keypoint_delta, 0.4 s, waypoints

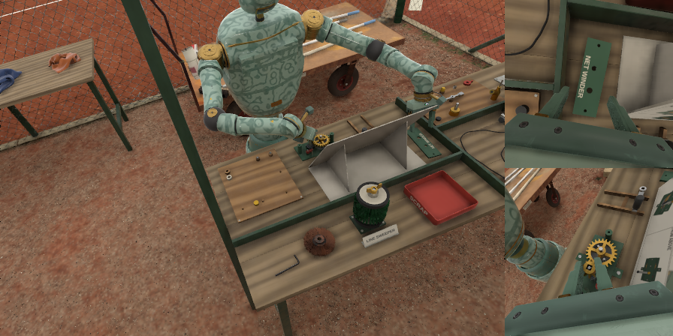R 105 934 1015, 40 73 55, 81 0 -58, 21. L 565 974 1029, 6 95 -30, -98 0 -22, 71. Base. Camera 1025, -11 73 67, 99 15 0

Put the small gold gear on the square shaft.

R500511501509499492492499504 L500500500 B500500500
